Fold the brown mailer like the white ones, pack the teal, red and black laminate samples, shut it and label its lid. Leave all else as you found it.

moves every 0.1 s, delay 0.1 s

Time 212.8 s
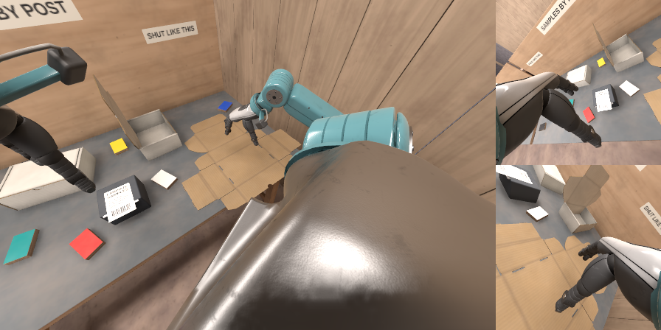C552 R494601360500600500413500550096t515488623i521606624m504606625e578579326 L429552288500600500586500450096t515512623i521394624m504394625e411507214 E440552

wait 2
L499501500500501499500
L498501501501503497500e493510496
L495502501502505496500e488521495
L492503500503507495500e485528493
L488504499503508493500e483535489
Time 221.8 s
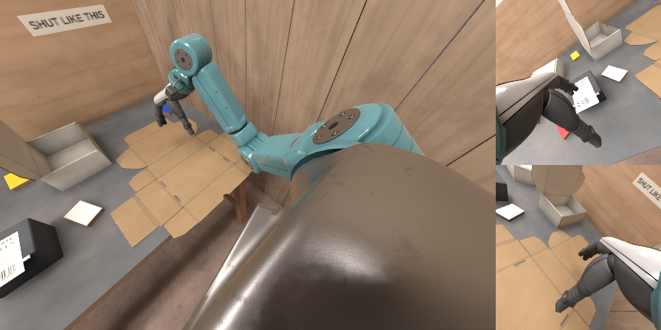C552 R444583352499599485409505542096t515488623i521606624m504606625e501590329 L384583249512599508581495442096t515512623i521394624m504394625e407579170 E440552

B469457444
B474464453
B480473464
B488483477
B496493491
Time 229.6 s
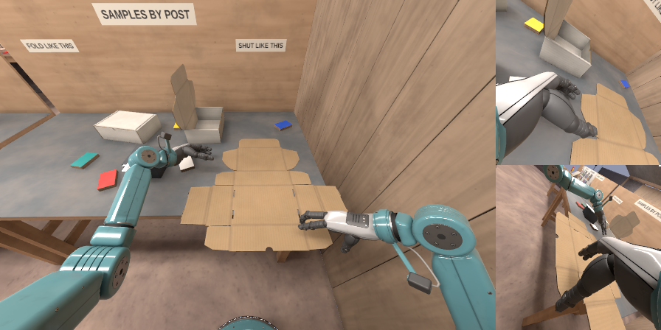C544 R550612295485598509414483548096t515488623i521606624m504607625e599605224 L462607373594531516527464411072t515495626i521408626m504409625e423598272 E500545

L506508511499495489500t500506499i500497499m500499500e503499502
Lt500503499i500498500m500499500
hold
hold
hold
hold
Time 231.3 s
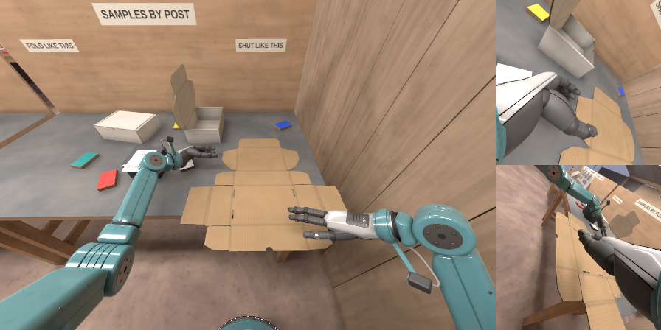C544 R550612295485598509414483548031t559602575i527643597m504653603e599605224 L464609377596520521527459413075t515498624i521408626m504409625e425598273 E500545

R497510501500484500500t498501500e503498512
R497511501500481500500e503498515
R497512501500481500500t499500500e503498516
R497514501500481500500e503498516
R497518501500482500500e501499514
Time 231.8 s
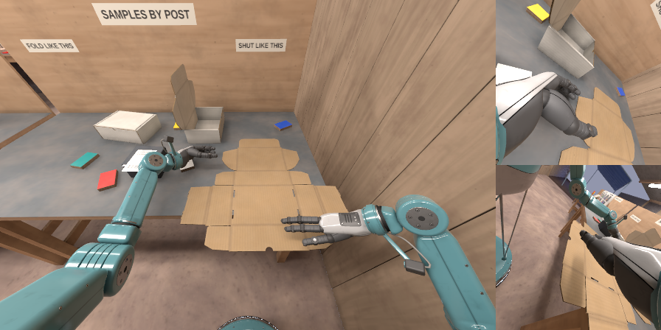C544 R548618295483598504404483520030t555603575i527643597m504653602e600604230 L465609377596520521527459413075t515498624i521408626m504409625e425598273 E500545

R497524501500485500500e498500510
R498527502500489500500e496502506
R499525502500494500500e495503502
R500523503
R500522504
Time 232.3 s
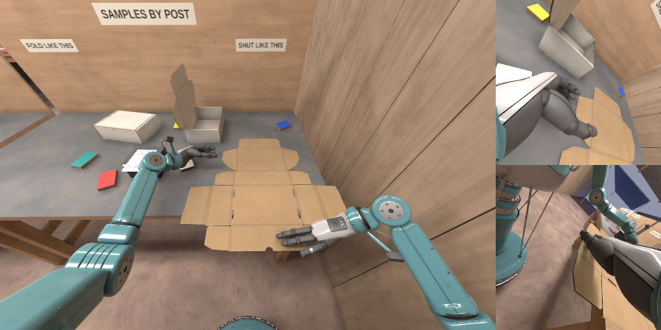C544 R547630296482598500402482499030t555604575i527643597m505654602e599604235 L465609377596520521527459413075t515498624i521408626m504409625e424598273 E500545

R500518505 L506500500
R500510503 L521500501e501499501
Rm498499502 L534500501e500497502
Rm498498502 L538500500e504498504
L539501500e507498505
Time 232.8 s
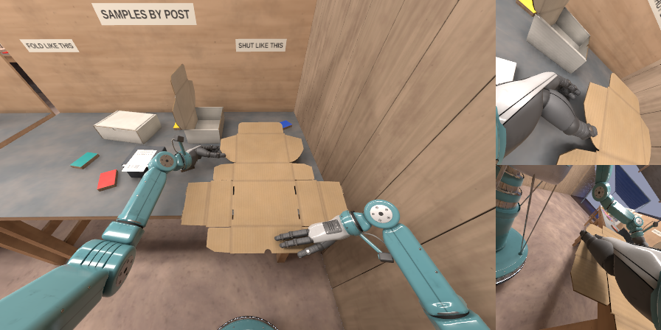C544 R547636297482598500402482499030t555604575i527643597m506655600e598605234 L474609378596520521527459413075t515498624i521408626m504409625e425597274 E500545

Rm497498502 L539500500e507496507
R500495501 L532499500e505495506
R500483500500500500500m497498503 L517497499e502497503
R499473502500500502500 L504496499e499499500
R497470509499500504500m501500500 L500497499
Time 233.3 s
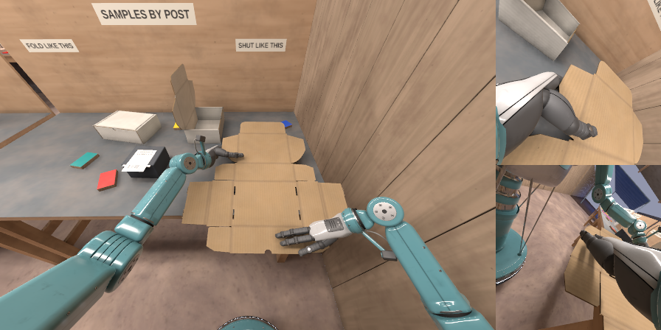C544 R547631298482598500402482499029t555604575i527643597m503653603e598605235 L490608377596519521527459413075t515498624i521408626m504409625e428596277 E500545

R496474520499500506500m502501499 L500499499i500501499
R494483535500500507500
R491492545500500507500m501501499
R489501548500500507500
R490509545500501507500
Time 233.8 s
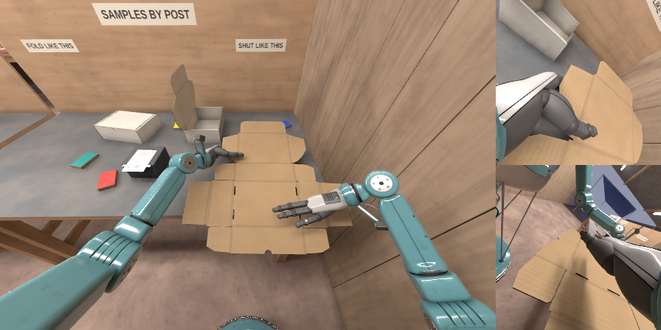C544 R543622314470596499404470499030t555604575i527643597m504653602e595603250 L490607377596519521527459413074t515498624i521409625m504409625e428596276 E500545

R493519536501501507500
R495526524501500506500
R497527512501500504500 Li501499501
R498526503
R498526499500501501500m500500499
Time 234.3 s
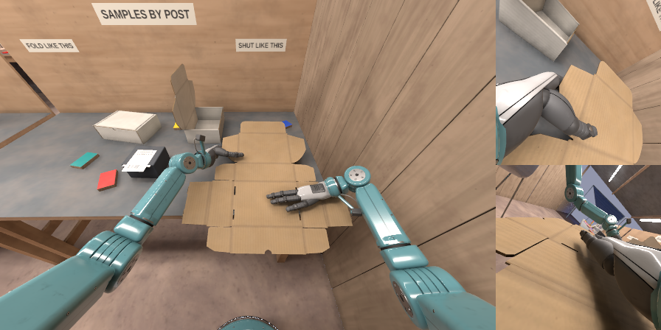C544 R540633328460592500408460499030t555604575i527643597m505654601e587601262 L490607377596519521527459413075t515498624i521408625m504409625e428596276 E500545

R498523498m500499501 L499494496502501499500
R499516498500500499500i500499502m500497504 L499480487509503498500
Rt499500501i500498502m501495507 L498468478516505498500i500501500e487512482
Ri500497504m500495506 L497466473517508499500e483510481
Ri500496505m500495507 L495469470516511500500
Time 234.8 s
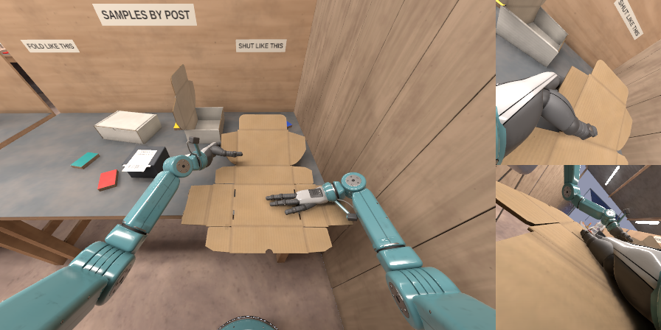C544 R539637328457590500410457500033t555604573i527646593m504658597e585602263 L489598370597514518522472406075t515498624i522407626m504409625e424599272 E500545

Ri500497504m500494507 L494473467515512501500
Ri500496506m501493508 L493477466515512503500i499502500
Rt500499502i500495506 L491481469514512506500
Ri500495506m500492508 L489486474512512509500i500502500
Ri500496505m500492509 L488491479508512512500
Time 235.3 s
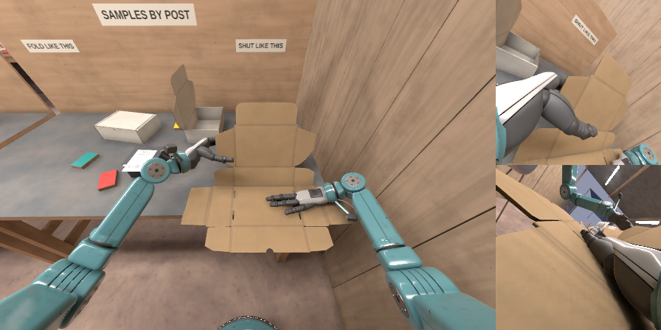C544 R539637328457590500410457500031t555605573i527645595m504656599e585602263 L485585352598518501501499400075t515498624i520408625m504409625e412600264 E500545

Rt500499503i500495505m500492509 L489494484504512515500i501502500
Ri500494507 L490495488502511516500i500503500
Rm501491509 L491495491501511516500
R500511499t501498503m501491509 L492496492501511516500i500503500
Rt500498503 L493497492501511516500i500503500
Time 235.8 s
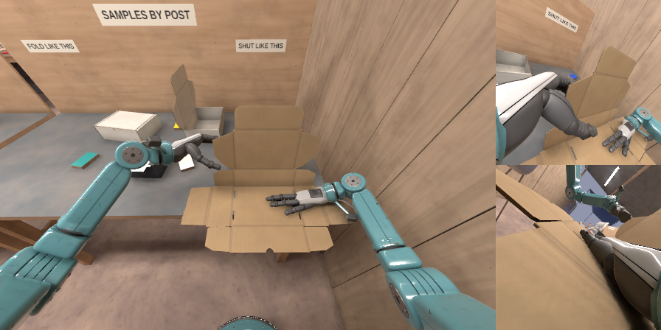C544 R539637328456590500410456500030t556604574i527645596m504655600e585602262 L479583344588545483480503402075t515498624i521408625m504409625e401591267 E500545

Ri500495505m501491509 L493497492502511516500
Rm501491510 L494498493503511515500
Rt499499502i500495505 L495499494504512514500
Ri499494506 L496500494504514513500
Rm500490510 L497501495505515512500
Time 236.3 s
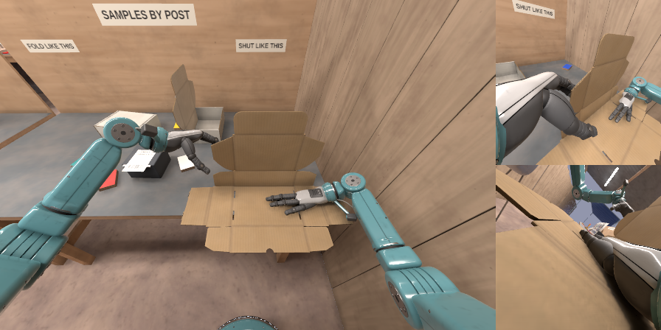C544 R539637328456590500410456499030t556604574i527644596m505654601e585602263 L475583339567568470459500409074t515498624i521408625m504409625e398581275 E500545

L497501495506515511500
Ri499494507 L498502495506515511500
Ri499493507 L498502496506515511500
Rm500490510 L499503496506515510500
Ri499494507 L500504496506515510500i500502501
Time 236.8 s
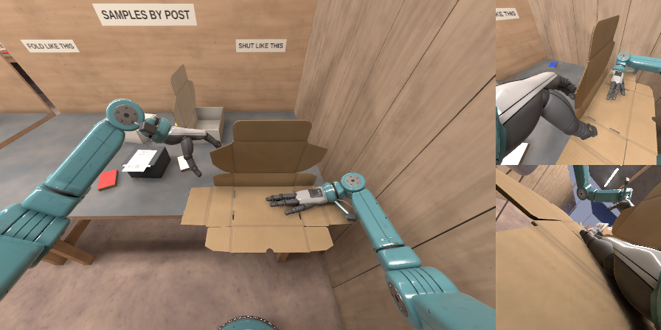C544 R539637328455589500411455499030t556604575i527644596m505654602e585602263 L472584336542583464436499424074t515498624i521409625m504409625e400575281 E500545

Ri499493507 L502505495506515510500
Rt499500502 L505507495507515511500i500501501
Ri499493507 L509511495507514512500
Rm500490510 L515516495508513512500
Rt500499501 L519521495508513511500i501500500
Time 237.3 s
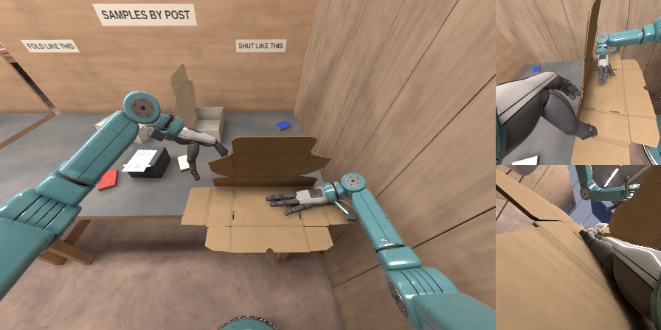C544 R539637328455589500411455499030t556604575i526643597m504653602e585602263 L474588333514593467418492443074t515498624i521410626m504409625e404571286 E500545

Rt499500501 L521524498508514511500
L519527503506516509500i501499499
L516527506505517507500
L511524506506517506500i500498499
Rt500499502i499493508 L506519503509516505500
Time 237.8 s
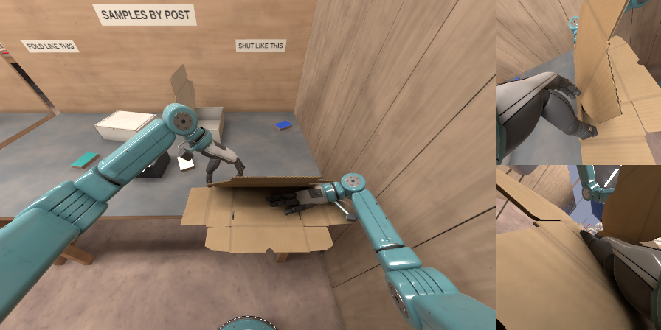C544 R539637328455589500411455499029t556604574i526644596m504654602e585602262 L482601334491597479407484466074t515498624i521409625m504409625e414572291 E500545

L502514499511514504500i500499500
Rt501499502 L500511498511511503500i500498500
Rt500499502
Rt499499501i500493507
Rt497500502m501490510
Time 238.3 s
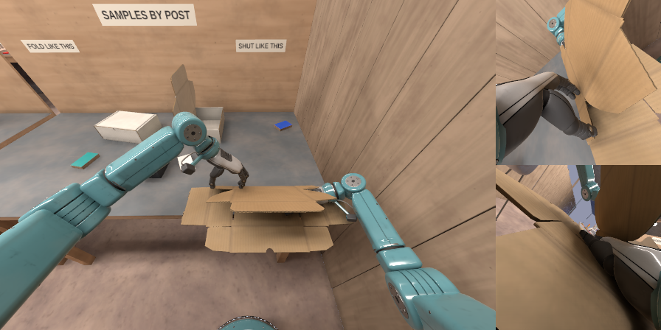C544 R539637328455589500411455499030t556604575i526644597m504653602e585602262 L483606334483599497403483482075t515498624i521408625m504409625e415573291 E500545

Rt499499502 Li501500501
Rt501499501 L499499502497499500500i501500501
L499491507492495498500
L498486511488491496500
L495487512487489495500i501501500
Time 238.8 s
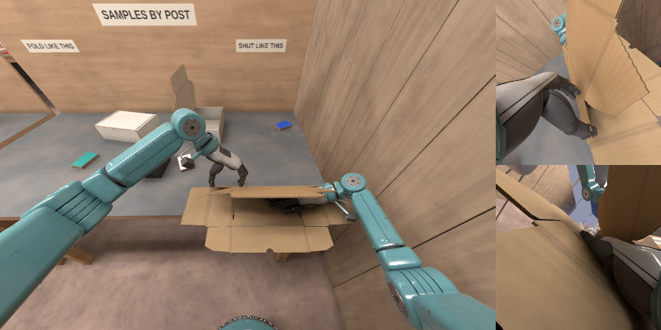C544 R539637328455589500411455499029t555604575i527643597m505653602e585602262 L483603335486598489404484479075t515498624i521407626m504409625e416572292 E500545

Rt501499501 L491493512487488494500t500501500m500499500
L489496512487488493500
L489499511487488492500i501500500m500498500
L489502511487488492500t500501500m500499500
L488503511488488492500t500502500i500499500m500498500
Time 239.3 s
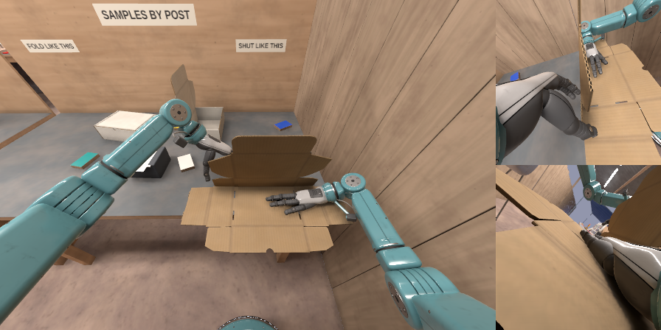C544 R539637328455589500411455499029t555604574i527643597m505653602e585602263 L478600340503593464409489461077t515499624i522407626m504407625e417570293 E500545

Ri499493507 L487503511488488492500
Rt502499501 L486504511489487491500t500502500i499498500m500498500
L486504511491485492500
L486504511494484493500t500501500i500498500m500498500
L487505511496483494500t500501500i500499500m500499500
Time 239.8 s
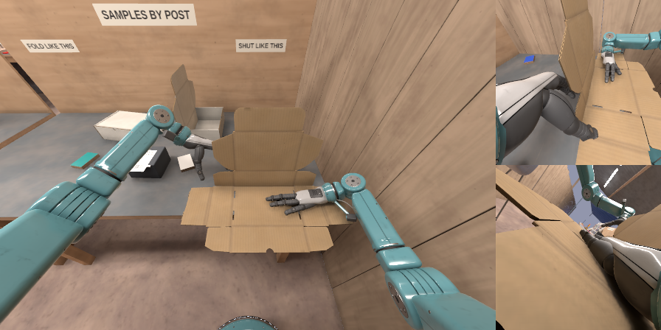C544 R539637328455589500411455499030t556604574i527643597m504653602e585602263 L472601345528582451420493441081t515501624i521404625m504405625e415572291 E500545

Rt502499501 L488506510497482494500t500501500m500499500
L489507509498481495500e481511484
L490507508498481495500t500501500m500499500
Rt499499501 L490508507499482495500
Rt498500502 L490508508499482495500t500501500i500499500m500498500
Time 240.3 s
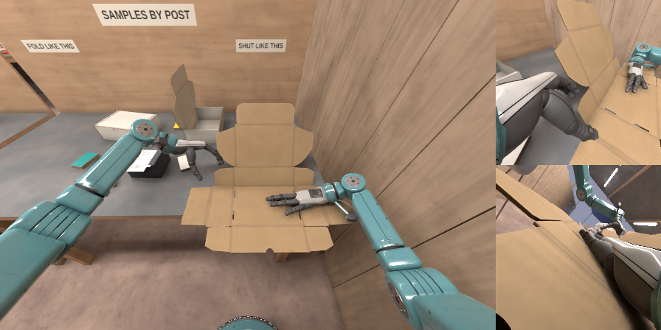C544 R539637328455589500411455499030t557604574i527643597m504653602e585602262 L467604350552576461443497418084t515503624i521403625m504404625e406578284 E500545

Rt497500502 L491508509499481495500m500499500
Rt499499502i499493508m500490511 L491509509499481495500t500501500i500499500m500498500
Rt497500502 L491510509499482494500m500499500
Rt501499501 L491510511500482494500t500501500i500499500m500499500
Rm500491509 L491511514500482495500
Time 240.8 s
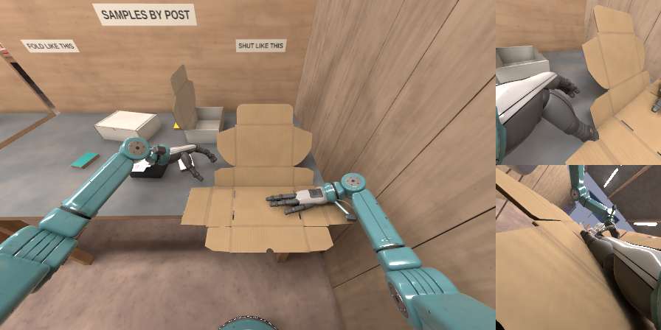C544 R539637328455589500411455499029t554604575i527644597m504654602e585602262 L462608355569569481474499403087t515504624i521402625m504402625e400584274 E500545

Rt503498501i499494506m500490510 L492512518499482494500
L493513524499481494500
Rm500491509 L499515526500483494500
Rt503498501i499493507 L510516522501488494500
L521516514500493494500
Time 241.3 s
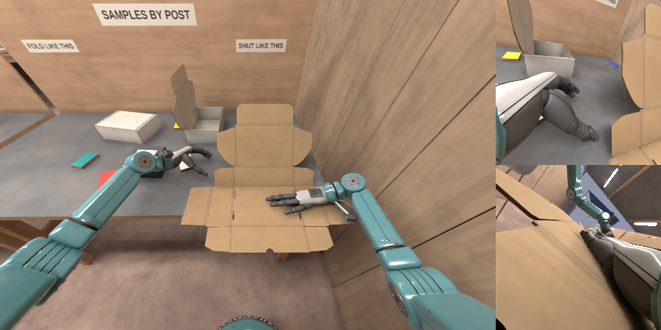C544 R539637328455589500411455499030t555604574i527643597m505654602e585602263 L460614367579561505506500400088t515505624i521401625m504402625e403589271 E500545

Rt502499501 L528510505500495495500
L526503493501496497500
Rm499490509 L515498477501498498500
Rt502499501 L506496467500498498500
L506494464499497495500
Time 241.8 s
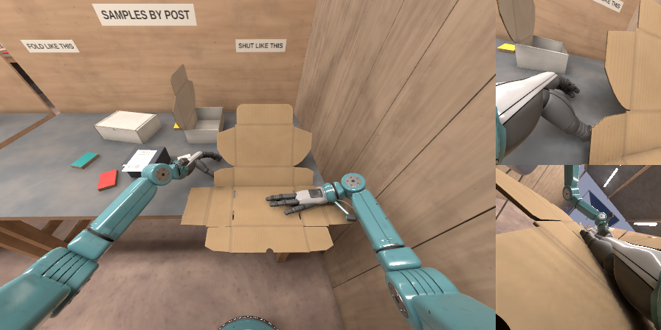C544 R539637328455589500411455499029t555604574i527643597m504653602e585602262 L471616363583555512514500401087t515504624i521401625m504402625e408595268 E500545

Rt503498501 L513495466497497492500t501501500
Rt503498501m500489510 L522498472494497489500t501502500
Rt502498501m500489511 L530501480493498487500
L535504490494501486500t501503500
Rm500489511 L537506500496506487500
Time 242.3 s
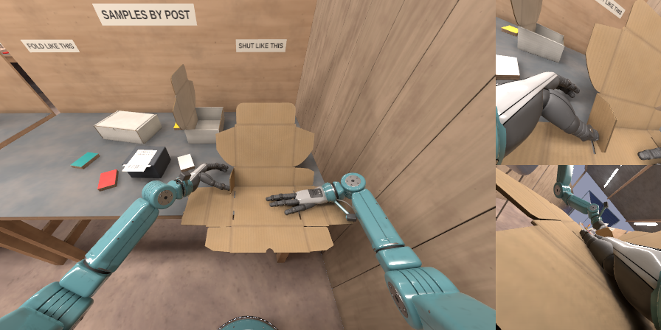C544 R539637328455589500411455499029t556604574i527643597m505653602e585602263 L482614348591540512518490402088t515505624i521401625m504402625e409603254 E500545

Rt501499501 L537507511501510491500
Rt504498501i498494507m500490511 L533506518507511495500
L525505523513509499500t501500500
L517503522514505500500
Rt501499501m499490510 L509501513508502500500t501499500
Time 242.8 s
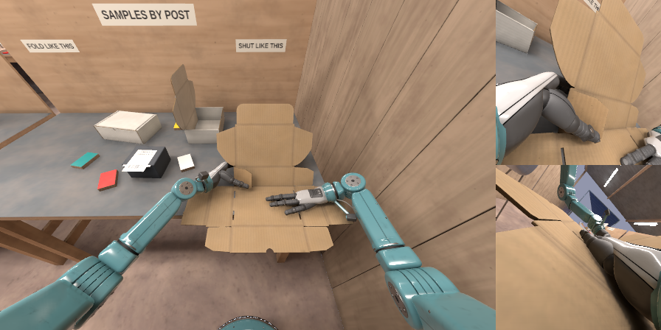C544 R539637328455589500411455499030t556604574i527644597m505654602e585602263 L498616355596529500500499400090t515507624i521401625m504402625e419602265 E500545

Ri498495506m499489510 Lt500498500
hold
Rt501499501m500490509 Lt500497500
Rt501499501i499494507m500490510
Rt500499501i499493507
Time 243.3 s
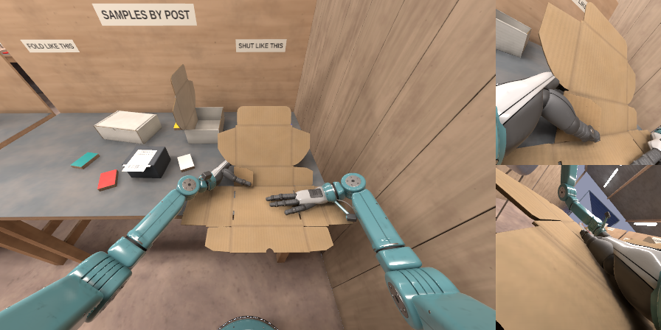C544 R539637328455589500411455499030t555604574i526644597m504653602e585602263 L500616357596529500499503400089t516506624i521401625m504402625e423602268 E500545

Ri499494506 L499502502t499498501
Rt500500501 L499503502
Ri499495505 L500502502
Ri499494506
Rt501499501i499493506
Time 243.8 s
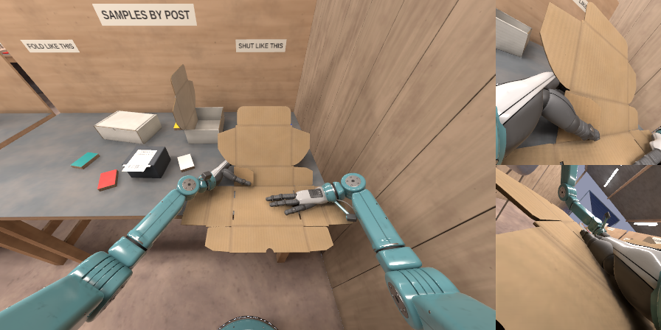C544 R539637328455589500411455499030t555604574i526644596m504654602e585602263 L499616357596529500499503400088t516504625i521401625m504402625e423602268 E500545

Rt502498501i500493506 L499501500t498500500
L492498492495498500500
Rt501499501i500494506 L482495481489496501500
Ri499495505 L470494478489495503500
L463493483494496505500i500502500m500501500
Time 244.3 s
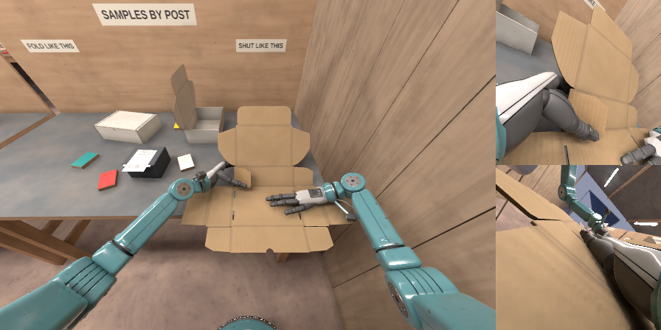C544 R539637328455590500410455499030t556604574i527643596m505654602e585602263 L494615352595531501503494400088t514504625i521401625m504402625e416601265 E500545

L465493494500500509500t501498500
Rt501499502m500489511 L472495502505505513500t501492501i500506501m500503500e475483505
Ri500496506 L480495493508507513500t501498500i500503500m500503500e475484500
Rt500499502 L486495475508506511500t500497500i500504500m500502500
Rt501498502i500495507 L493495460508505510500t500488501i499509501m500505500
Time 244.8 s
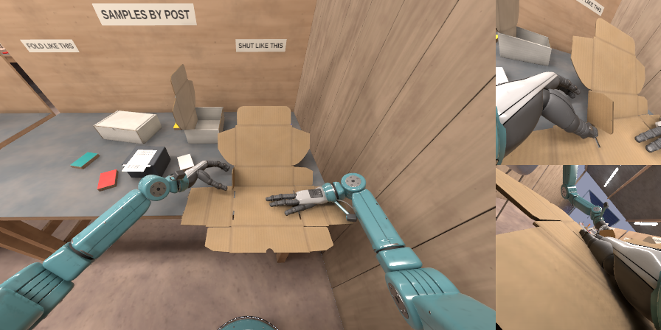C544 R539637328455590500410455499030t557604574i527644596m504654601e585602262 L478612346588548500500500400079t515500625i521406626m504405625e400595261 E500545

Rt501499502i500493507 L499494453509506510500t500500499i500501500m500503500
Ri500495506 L504493455511506510500t500501500i500501500m500501500
Rt500499502i499494506 L506492462513507511500t501491500i500507500m500504500
Rt500499501 L508493469513507511500t500503500i500497500m500501500
L508493473514507511500t500492500i500503500m500504500
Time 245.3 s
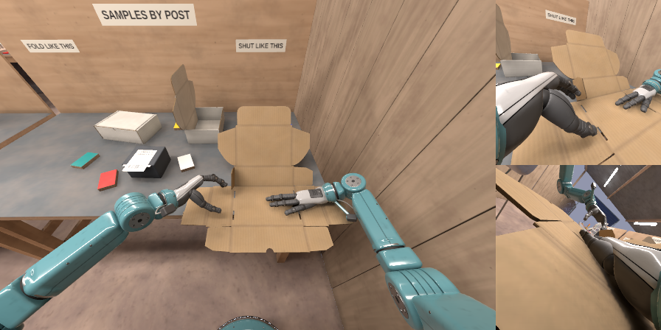C544 R539637328455589500411455499030t556604574i526644597m504653602e585602262 L478609323576564503488520403067t515493626i521413626m504409625e390594246 E500545

Ri500494506 L509494475514507510500t500506499i500494499m500499500
Rt500499502i500493506 L509494475514507510500
Rm500489511 L510495475515507509500m500498500
L510496474516507508500i500499500
L511499474516506507500
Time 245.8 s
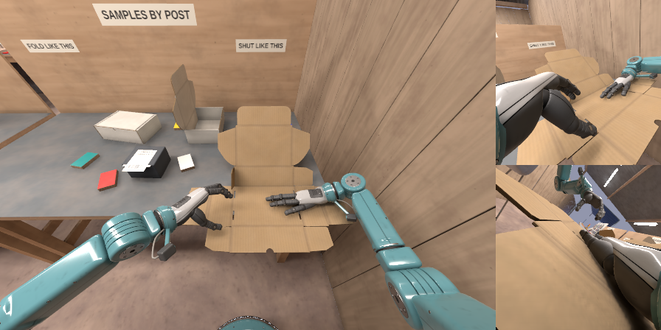C544 R539637328455589500411455499030t556604575i527643596m504653602e585602263 L483605310564575515471542414074t515497625i521408625m504409625e388594239 E500545

Ri500495506 L513501474517506505500
L513503475518507502500
L512504477518507501500
Ri500493508 L512505478517507500500
Rt500499501i500493507m501489511 L513505479517507499500
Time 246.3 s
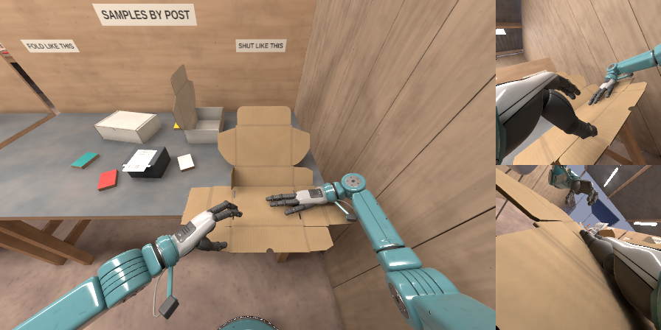C544 R539637328455589500411455500030t556604575i527644596m504653602e585602262 L489606296562571532459565436074t515498625i521408626m504408625e390596226 E500545

L512506480517507499500
Rt499499501 L512507481517507499500
Ri499493507 L513511484516507498500
Rt499500502 L514516487514506498500
Rt502499501i499493508m500489511 L513523495509504499500
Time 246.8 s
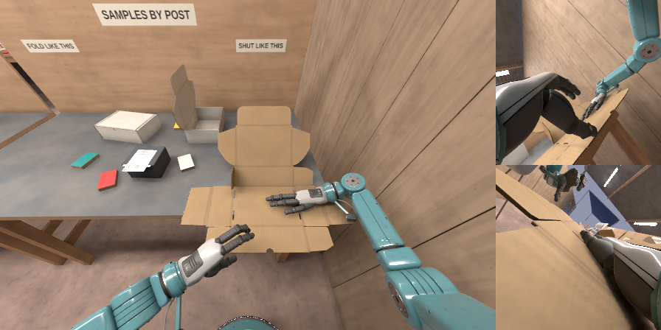C544 R539637328455589500411455499030t554604574i527643597m505653602e585602263 L496609286569557544455582465074t515498625i521408626m504408625e392598218 E500545

L510527505
Rt500499501 L507520518
L506508527
Ri499493507 L505490524497497504500
Rt501499501 L505475516494494508500
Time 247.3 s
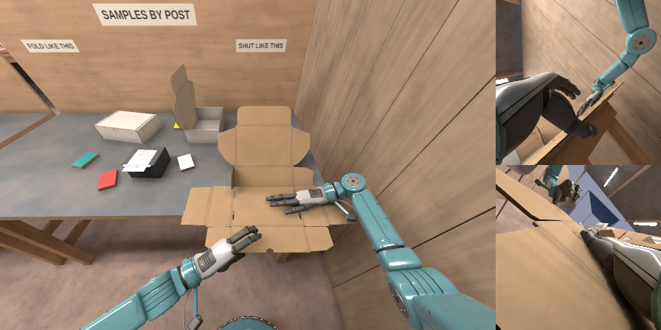C544 R539637328455589500411455499030t554604574i527644597m505653602e585602262 L500618293570555546454583470074t515498625i521408626m504408625e398602223 E500545

Rt502499501 L505470513492491510500
L505473517491489511500t498497500
Rt501499501 L504478520490488512500t498495500
Rt499500501 L503483521490488512500t497494500
L502488522489488511500t498494501
